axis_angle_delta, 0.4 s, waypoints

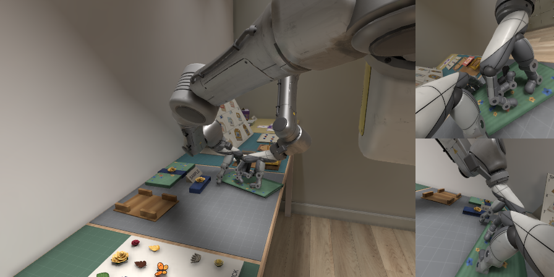R 479 -233 17, 19 33 -93, 98 -8 17, 12, tips 16 30 122, 18 71 124, 7 47 80, -11 44 71. L 552 -274 16, 0 -1 -100, 19 98 -1, 104, tips 8 20 128, 25 -123 129, 7 -124 129, -11 -123 126. Camera 97 541 426, 55 -79 -27, -83 -56 -4

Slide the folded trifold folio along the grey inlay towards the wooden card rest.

right position: 0.0 0.0 -0.1; gripper: 1.3; thumb: 0.0 -0.1 0.0; index: 0.0 0.0 -0.1; middle: 0.0 0.0 0.0; ring: 0.0 0.0 0.0
left position: -0.1 -0.3 -0.5; rotation: 1.00 -0.06 -0.02 1.1; thumb: 0.1 0.1 0.0; index: -0.1 0.1 0.1; middle: 0.0 0.4 0.2; ring: 0.0 0.0 0.0
